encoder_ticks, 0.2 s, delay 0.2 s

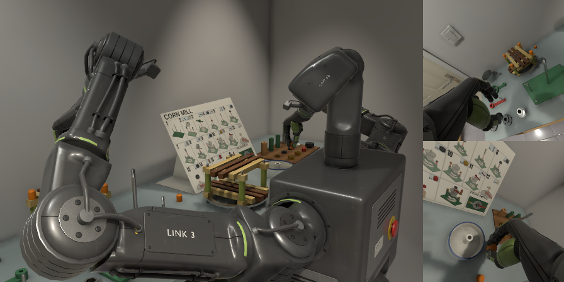R joints 105 89 -86 77 76 -73 15, 432 -652 120, -1 -1 -100, 88 -47 -1, 9, tips 15 34 124, 23 54 125, 6 62 125, -10 42 56, -22 42 51. L joints 131 64 -78 111 95 -106 52, 383 292 308, 0 1 -100, -100 -10 0, 32, tips 15 -23 124, 24 -71 125, 7 -70 125, -10 -40 66, -21 -39 60. Torso joints 260. Base. Camera -232 742 545, 58 -77 -26, -80 -59 -2
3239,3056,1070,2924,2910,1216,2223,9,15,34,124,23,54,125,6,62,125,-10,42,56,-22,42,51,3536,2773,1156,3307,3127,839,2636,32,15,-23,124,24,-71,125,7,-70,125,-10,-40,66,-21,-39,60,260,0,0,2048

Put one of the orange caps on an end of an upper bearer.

3294,2987,1057,3043,2952,1162,2265,0,15,43,121,23,52,124,6,55,122,-11,42,56,-22,42,51,3536,2773,1156,3307,3127,839,2636,32,15,-23,124,24,-71,125,6,-70,125,-10,-40,66,-21,-39,59,260,0,0,2048
